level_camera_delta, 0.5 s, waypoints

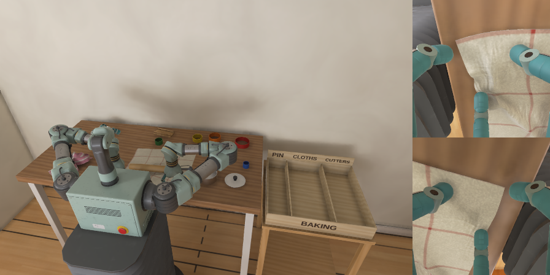R -191 998 1039, 0 100 0, -51 0 -86, 66, tips 0 -41 146, 36 20 147, -36 21 146. L -502 999 1089, 0 100 0, -29 0 96, 67, tips 0 42 147, 35 -21 147, -36 -21 146. Base. Camera 1880, -1 55 83, 100 2 0

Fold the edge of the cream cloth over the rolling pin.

R501506500500500500501t500500500i500500500m500501500 L500506500500500500499t500500500i501499500m500500500 B500500501
